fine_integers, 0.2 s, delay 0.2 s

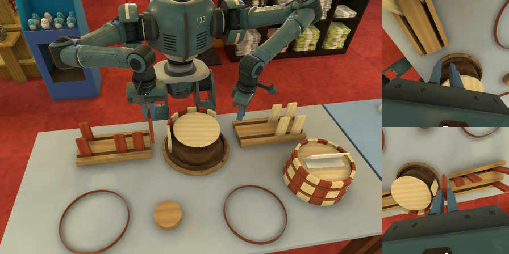R 468 -173 239, 0 0 -100, -3 -100 0, 10. L 434 161 163, 0 -1 -100, 80 -60 0, 19. Base. Camera 1133 -154 830, -70 13 -70, 17 99 1
46806,-17283,23875,-31406,529,45,987,43383,16090,16311,28081,13971,-53,1887,0,0,0

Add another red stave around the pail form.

48073,-11718,16378,-30781,-6254,24,0,43416,29144,16201,24413,19841,39,1887,10,-10,1
